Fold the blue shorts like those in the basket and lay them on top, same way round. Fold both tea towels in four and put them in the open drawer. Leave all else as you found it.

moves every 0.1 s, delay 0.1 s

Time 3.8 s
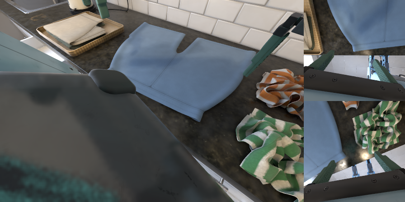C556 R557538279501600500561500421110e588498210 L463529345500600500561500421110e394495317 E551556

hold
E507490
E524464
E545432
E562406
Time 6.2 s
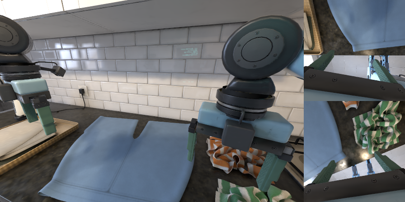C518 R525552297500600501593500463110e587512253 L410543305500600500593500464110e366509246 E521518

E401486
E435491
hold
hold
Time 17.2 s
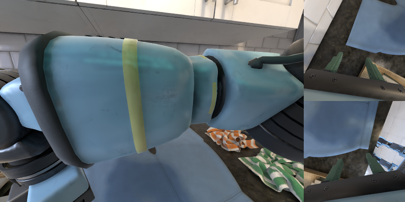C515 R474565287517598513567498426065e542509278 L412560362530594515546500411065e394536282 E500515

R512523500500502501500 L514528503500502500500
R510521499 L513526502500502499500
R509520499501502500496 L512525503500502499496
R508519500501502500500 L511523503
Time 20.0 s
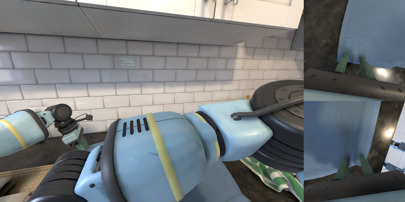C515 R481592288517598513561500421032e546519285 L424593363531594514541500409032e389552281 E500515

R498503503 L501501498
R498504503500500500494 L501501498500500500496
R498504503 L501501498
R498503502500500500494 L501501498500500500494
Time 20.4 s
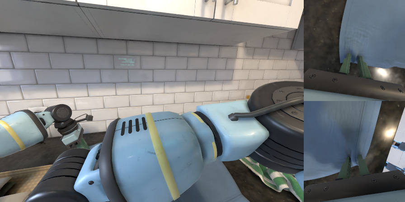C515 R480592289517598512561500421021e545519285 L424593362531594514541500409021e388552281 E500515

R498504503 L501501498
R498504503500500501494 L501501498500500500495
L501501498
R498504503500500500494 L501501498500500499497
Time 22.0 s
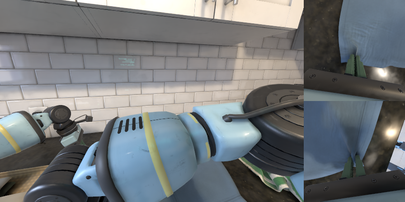C515 R479592291517598513561500421009e544520285 L425592360531594514540500408003e386553279 E500515

R501492502 L502480502
R502489502 L504474503e507484505
R502487502 L505474503
R502487503 L506475504
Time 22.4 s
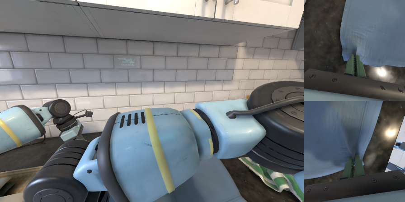C515 R479589291516598513561500421007e545518284 L427584360531594514540500408003e389547281 E500515

R502488503 L505476504
R503489503 L506478504
R503489503500500501500e505492497 L507478504501500501500
R502490503497501505500 L507479505502499506500
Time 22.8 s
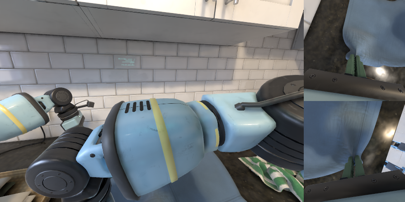C515 R481584292516598513561500421006e547516283 L429574362532594514540500408003e394543283 E500515

R502491502494502508500 L506480506504499510500
R503491502492503510500 L507481507505499512500
R502491503492503511500 L508481507506499513500
R502491503493503511500 L508481506506499513500
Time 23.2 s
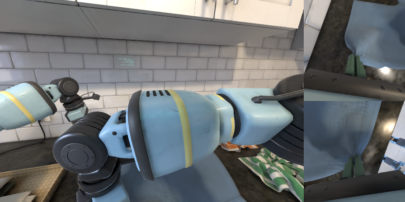C515 R481579294504600504559501419006e557518286 L432565365517597520541511409003e400536285 E500515

R503492503493503511500 L509481506505500512500
R504491504492503511500 L510481507505500512500
R504492504492503511500 L512482508506499513500
R504492505493503511500 L513483508506499513500e523483504
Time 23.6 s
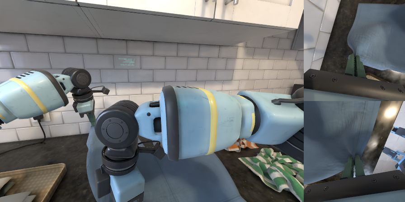C515 R483576295487599493555501416006e567522288 L436557367499596527537526411003e408530287 E500515

R505492505493503510500 L513483508505499512500e525482502
R505492506493503510500 L514482508505499512500e527487503
R505493505493503510500 L514484508505500512500e526491503
R503495503495502507500 L509491505504500507500
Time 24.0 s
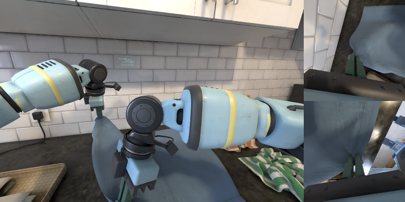C515 R485572298471594484551501414006e576527289 L442550371481592535533539414003e419524288 E500515

hold
R499500500
L499500500500500500500
hold
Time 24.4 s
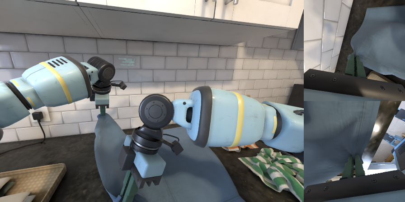C515 R486571298467593481550500413006e578528289 L444548372477590537531543415003e420523288 E500515

hold
hold
hold
hold
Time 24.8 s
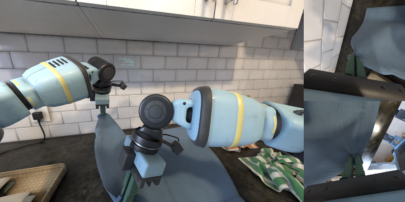C515 R486571298467593481550500413006e578528289 L444548372477590537531542415003e420523288 E500515

hold
B500498500
B501495500
B502490500
B503486500
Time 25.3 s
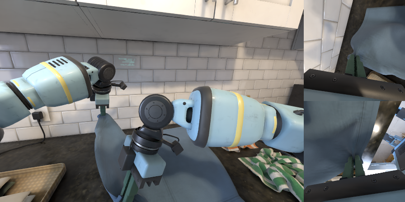C515 R486571298467593481550500413006e579528289 L444548372477590537531542415003e421523288 E500515

B504482500
B505479501
B506476501
B506472501
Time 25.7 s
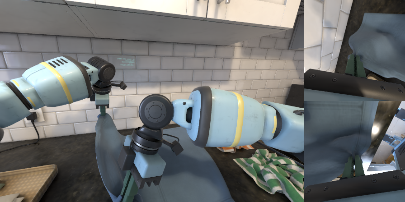C515 R486571298467593481550500413006e579528290 L444548372477590537531542415003e422523288 E500515

B506469500
B507467500
B508466501
B508465501
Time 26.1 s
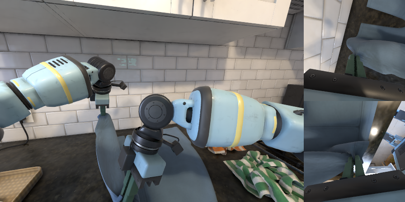C515 R486571298467593481550500413006e579528290 L444548372477590537531543415003e422523288 E500515

B508463501
B508462501
B508462501
B508462500
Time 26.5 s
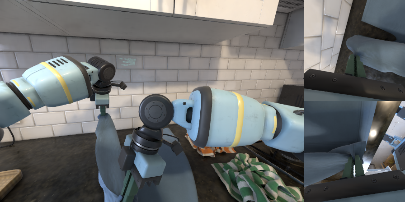C515 R486571298467593481550500413006e580528290 L444548372477590537531542415003e422523288 E500515

B508463500
B508464501
B508465501
B507467501
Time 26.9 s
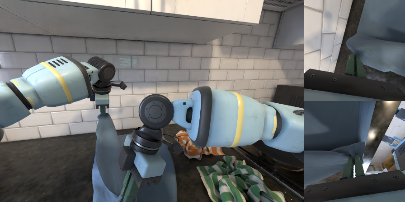C515 R486571298467593481550500413006e579528290 L444548372477590537531542415003e422523288 E500515

B507470500
B506473500
B505475501
B504478501
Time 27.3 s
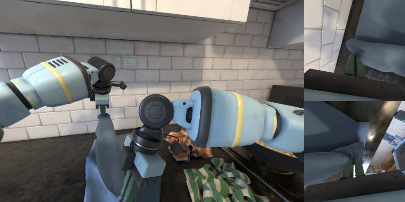C515 R486572298467593481550500413006e579528289 L444548372477590537531542415003e421523288 E500515

B504482500
B503486500
B502490500
B502494500
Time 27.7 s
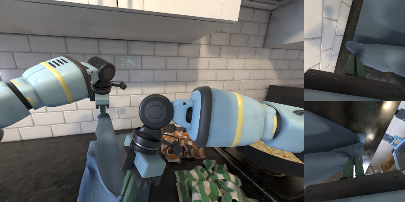C515 R486572298467593481550500413006e578528289 L444548372477590537531542415003e421523288 E500515

hold
hold
R499500500
hold
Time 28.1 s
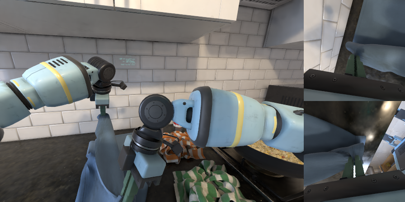C515 R486572298467593481550500413006e578528289 L444548372477590537531542415003e420523288 E500515

hold
hold
hold
R500500500 L501500501
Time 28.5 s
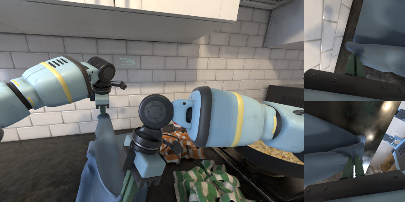C515 R486572298467593481550500413006e578528289 L444548372477590537531542415003e420523288 E500515

R501501501499502502500 L509503505502500500500
R501503503498504504500 L518507510504501501500
R502504504498505505500 L523509512505501502500
R502503503498505505500 L522509512506501501500
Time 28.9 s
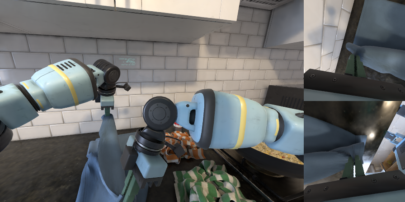C515 R486573299462591481545500411006e581531289 L450551375476588541530547417003e425525289 E500515

R502503503498505505500 L521509512506501501500
R501504503498505505500 L520509512505501501500
R501504503498505505500 L520510511505501501500
R502504503498505505500 L520511510505501501500
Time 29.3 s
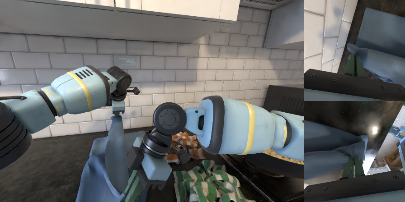C515 R487574300454587482538501408005e585534289 L459555380476584548528553420003e432528291 E500515

R502504502497505505500 L519511510505501501500
R501504502497504505500 L518511510505501501500
R501504502498504505500 L518511509506501501500
R501505502498505504490 L517512508506501501500
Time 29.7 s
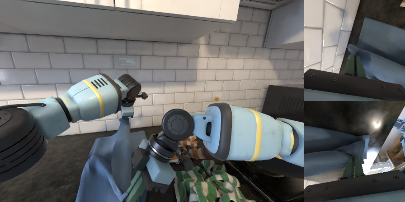C515 R487576301446582482532500405004e590538288 L467560384475580554526560424003e437531292 E500515

R502505501499504504500 L517513508504501501500
R502505501499503504500 L516513508503500500500
R502505501499503503500 L516513507503500500500
R502505502499504503500 L515514507503500501500
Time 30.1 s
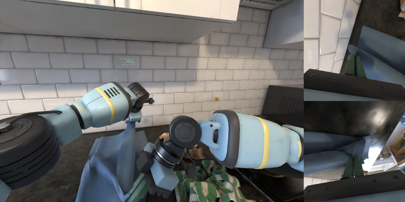C515 R488578302441579484527500404004e593541288 L474566387475577559526564427003e444535293 E500515

R501505502499504503500 L514515507503500501500
R502505501499503503500 L515516506503501501500
R502505501499503504500 L515516506503501501500
R502506501499503504500 L514516506503500500500
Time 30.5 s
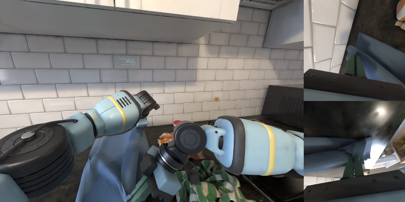C515 R489581303436575486522500402004e597544287 L481573390474574562524567430003e451540293 E500515

R501506501499503503500 L514517506503500500500
R501506501500503503500 L513517506503501501500
R502506500500503503500 L512518505503501501500
R502506500499503503500 L511516504503500501500
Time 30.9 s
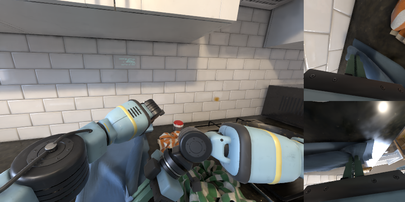C515 R489583303432572489517501401004e600546286 L486580392474572565523570432003e458545292 E500515

R501504500 L508510503502500500500
L503503501
hold
hold
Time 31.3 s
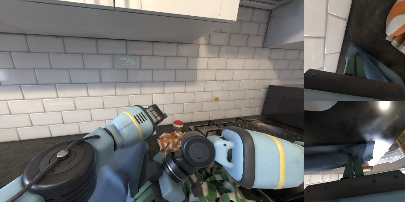C515 R490584303431571489515500401004e601547285 L488583393474571566523571433003e461547292 E500515

L500500501
R500500500500500501500
hold
hold
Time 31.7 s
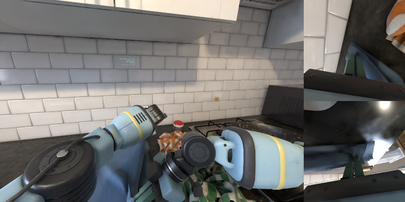C515 R490584303430571489515500401004e601548285 L488583393474571566523571433003e461547292 E500515

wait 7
Re499495500
Re499484499 Le502496500
Re497475497
Re497471496
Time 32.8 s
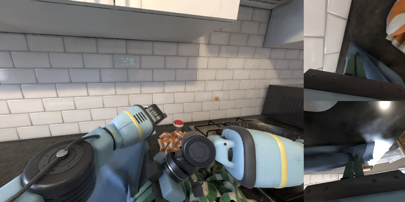C515 R490584303430571489515500401004e601542284 L488583393474570566523571433003e461546292 E500515

Re494471496
Re495473495
R501500500e493474495
Re492475495
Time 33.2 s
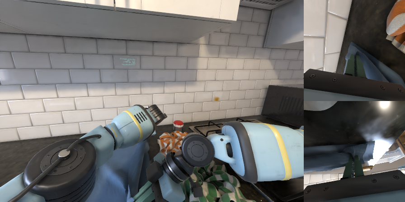C515 R490584303430570489516500401004e598530282 L488583393474571566523571433003e461546292 E500515

Re492480496
R500500500
hold
hold
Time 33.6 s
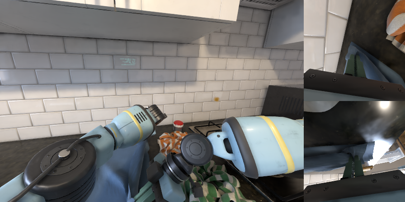C515 R490584303430570489516500401004e597525281 L488583393474571566523571433003e461546292 E500515

R500500500
hold
R499499500
R494495497499499502500 L496496499
R488490494499497504500e499512505 L492491498
R484487493499496505500e497515507 L489488497
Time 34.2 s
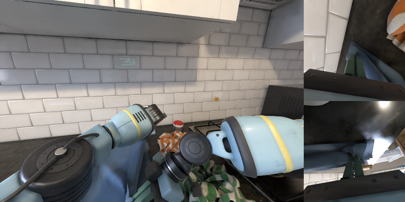C515 R487582302428568487518500402004e596527282 L486581393474570566523571433003e457544293 E500515

R484487493498496506500e496511506 L490489497
R484486492498496506500e496508505 L490488497
R485487492498496506500e495512506 L490489497
R484487492499496506500e495516507 L490488497
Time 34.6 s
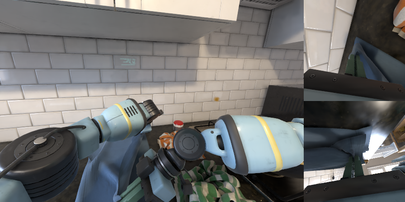C515 R480576299424562482523499403004e594531285 L482576391474571566523571433003e450540293 E500515

R484487492499496506500e494515507 L490489497
R485486492498495505500 L490489497
R485487491498495505500 L490489498
R484487491498496506500 L490489498501499500500
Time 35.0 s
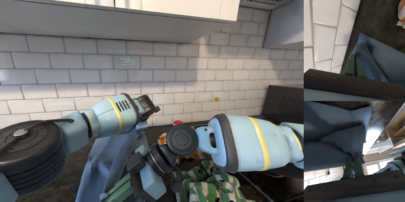C515 R474571297420555476529500404004e591536288 L478571389474571566523571433003e444537294 E500515

R485487491498496506500e491518507 L491489498
R490491493499496504500 L493492499
hold
hold
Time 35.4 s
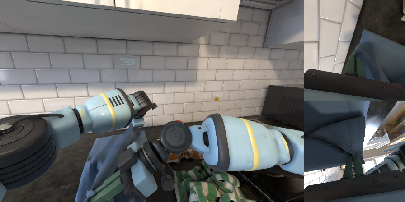C515 R470567295418550473532501405004e589540289 L475568388473571566524571433003e441534293 E500515

hold
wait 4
R504506498500499498500 L503505503
R509510499501500496500 L506509505
R511512500501500495500 L508512505
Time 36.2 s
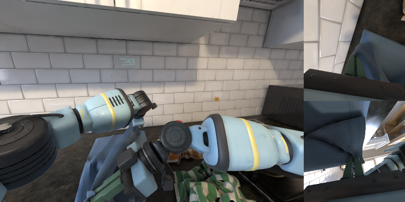C515 R471568295419552473532500405004e590540289 L476569389473571565524571433003e442536293 E500515

R511512500501499495500 L508511505
R510513499501499495500 L507511505
R510513499501499495500 L507512505
R511513499501499495500 L507512505501501500500
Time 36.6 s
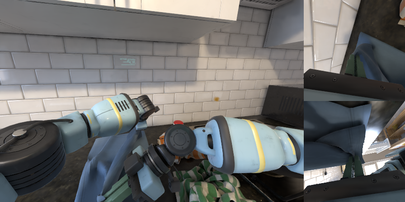C515 R475573296422558475531500405004e592539288 L479574390473571565524571433003e446539294 E500515

R511513500501500495500 L507511505
R511512500501500495500 L507511505
R511512499501499495500 L507511505
R511513499501499495500 L507511505
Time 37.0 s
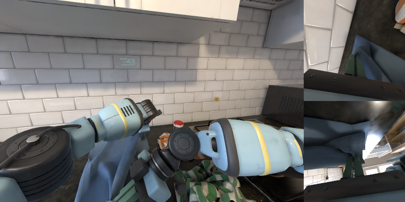C515 R480578297426564477530500404004e594538287 L482578391474571566523571433003e450542294 E500515

R510512499501500495500 L507511504
R507508499501499496500 L504507503
hold
hold
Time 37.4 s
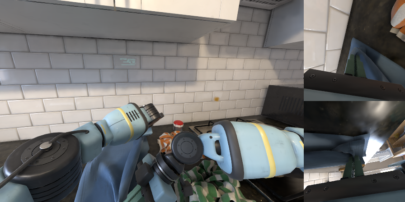C515 R483582298430568478529500404004e595537286 L484582392474571566523571433003e453544294 E500515

hold
hold
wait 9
R492492495499499501500 L492488500499500501500
R485483492e488490502 L485475498498499501500
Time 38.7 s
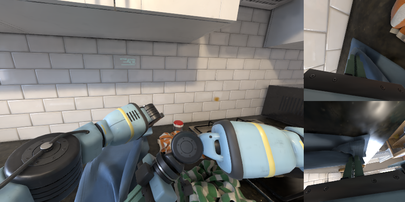C515 R482580297430568478529500404004e594536286 L483580391473571565522570432003e452543293 E500515

R482480491499498501500e487488502 L481468497498498500500
R482480491499497502500e487490502 L481470496498499500500
R483481491e486494503 L481471496498499500500
R483483491499498502500e485495503 L481472495498499500500
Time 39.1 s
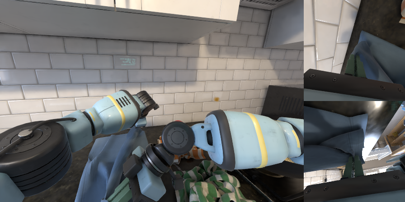C515 R475572295429566477531500405004e588532288 L475567389472574561524567430003e447536293 E500515

R483483491499498502500 L480472495498499500500
R483484491499498502500 L479473495498498501500
R484484492 L478473495499499501500
R485486491 L478474495
